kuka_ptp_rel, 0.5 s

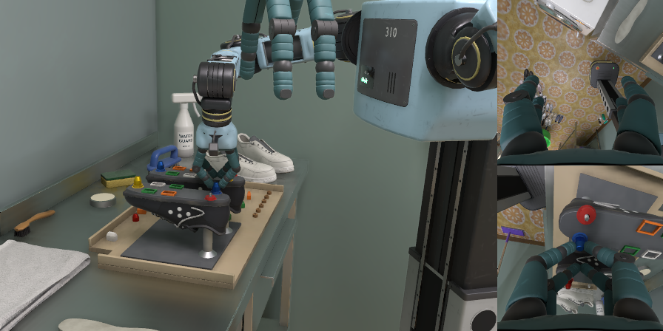R joints 75 39 -88 113 75 -102 88, 394 -154 1082, -6 -24 -97, 97 -23 0, 9, tips 18 -13 130, 19 12 130, -19 7 129, -19 -7 129. L joints -11 128 20 93 -52 93 -75, 430 389 1361, 0 0 -100, 0 -100 0, 112, tips 19 66 131, 19 -66 131, -19 -66 131, -19 66 131. Torso joints 889. Base. Camera 574 853 1413, -23 -93 -28, -97 23 3

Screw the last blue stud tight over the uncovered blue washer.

R: PTP_REL {A1 -4.47, A2 3.23, A3 6.15, A4 -3.10, A5 8.68, A6 4.22, A7 48.66}
R: GRIP(0.0)
L: PTP_REL {A1 0.02, A2 -0.06, A3 -0.05, A4 0.08, A5 -0.05, A6 -0.05, A7 0.02}
